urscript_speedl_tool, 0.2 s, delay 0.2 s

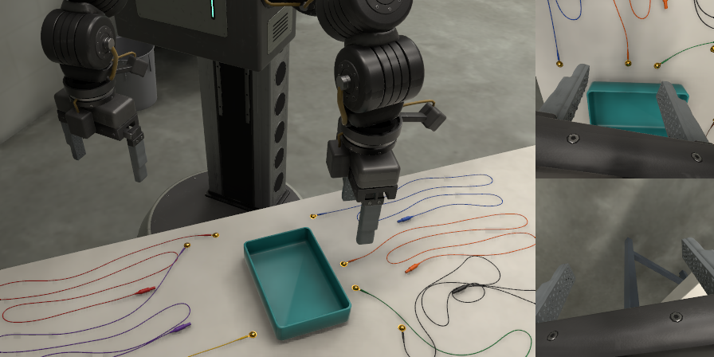R -249 553 679, 0 100 0, 90 0 -44, 110. L 118 515 525, 0 100 0, 13 0 -99, 70. Camera 607, 0 65 76, 100 0 0

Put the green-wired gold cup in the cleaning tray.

speedl(in_tool([0.000, 0.000, 0.000, 0.00, 0.00, 0.00]), a=5) # right
rq_move(0) # right
speedl(in_tool([0.030, 0.066, 0.024, 0.00, 0.00, 0.70]), a=5) # left
rq_move(116) # left
